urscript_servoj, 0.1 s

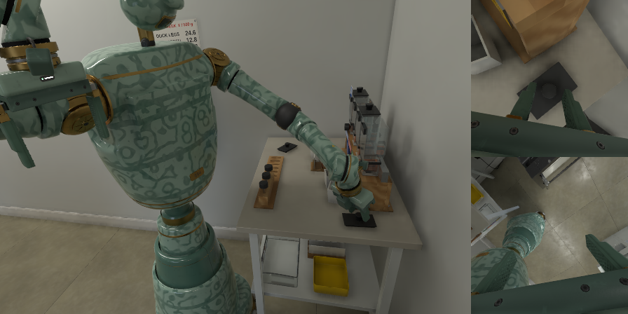R joints -36 99 85 132 -119 156 173, 250 -341 455, 0 0 -100, 0 -100 0, 110. L joints 58 19 -67 60 65 -105 139, 574 245 40, 17 38 -91, 91 -41 0, 42. Torso joints 387. Base. Camera 730 -490 610, -58 68 -45, 79 61 -10
servoj([-0.6225, 1.7210, 1.4781, 2.3072, -2.0828, 2.7213, 3.0113]) # right
rq_move(0) # right
servoj([1.0117, 0.3274, -1.1726, 1.0500, 1.1263, -1.8334, 2.4297]) # left
rq_move(159) # left
set_torso([0.387])
set_base([0.000, 0.000, 0.0000])

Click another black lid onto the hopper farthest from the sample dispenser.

servoj([-0.6224, 1.7207, 1.4777, 2.3069, -2.0833, 2.7216, 3.0105]) # right
servoj([1.0068, 0.3165, -1.1791, 1.0017, 1.0988, -1.7793, 2.3923]) # left
set_base([0.000, 0.000, 0.0003])
